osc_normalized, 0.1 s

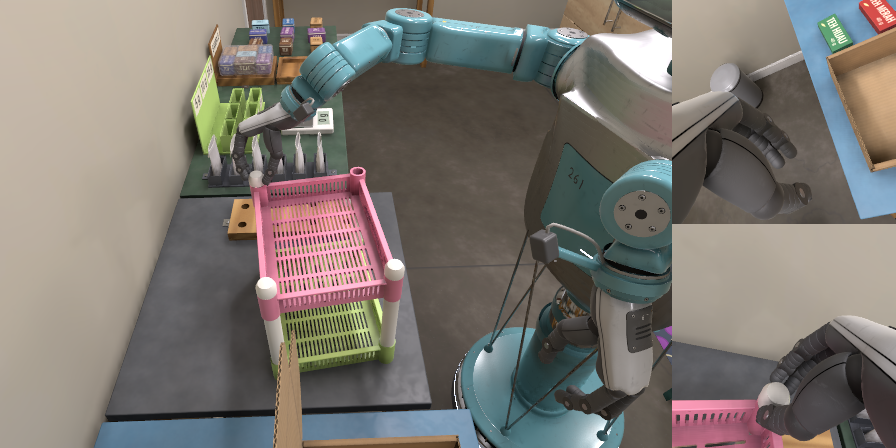R 690 -219 244, 23 24 -94, 79 -62 4, 23, tips 16 27 125, 22 65 125, 4 65 126. L 430 280 257, 16 -34 -93, 4 -94 35, 28, tips 15 -26 124, 22 -68 125, 4 -69 125. Base. Camera 744 468 742, -21 -71 -68, -96 29 -1

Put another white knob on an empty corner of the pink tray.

[0.000, 0.000, 0.000, 0.000, 0.000, 0.000, 0.48, 0.000, -0.007, 0.001, 0.000, 0.000, 0.000, 0.000, 0.000, 0.000, 0.000, 0.000, 0.000, 0.000, 0.000, 0.000, 0.42, 0.000, 0.000, 0.000, 0.000, 0.000, 0.000, 0.000, 0.000, 0.000, 0.000, 0.000, 0.000]
